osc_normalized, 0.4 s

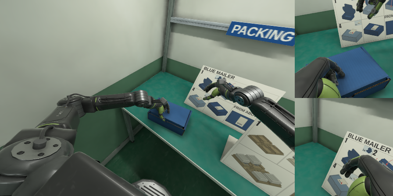R 654 -67 202, 15 47 -87, 98 3 18, 48, tips 15 15 125, 23 78 126, 7 78 126, -10 40 66, -21 39 60. L 479 104 105, -8 -46 -89, -100 9 4, 32, tips 15 -15 124, 15 -80 125, 6 -43 74, -10 -40 66, -21 -39 60. Base. Camera 97 36 627, 63 32 -71, 45 -89 0

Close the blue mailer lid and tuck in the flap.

[0.075, -0.377, 0.221, 0.050, -0.135, -0.064, 0.00, 0.000, 0.000, 0.000, 0.000, 0.000, 0.000, 0.000, 0.000, 0.000, 0.000, 0.000, 0.000, 0.000, 0.000, 0.000, -0.013, -0.001, -0.064, 0.013, 0.136, 0.001, 0.32, 0.000, 0.000, 0.000, 0.000, 0.000, 0.000, 0.000, 0.000, 0.000, 0.000, 0.000, 0.000, 0.000, 0.000, 0.000, 0.000, 0.000, 0.000]
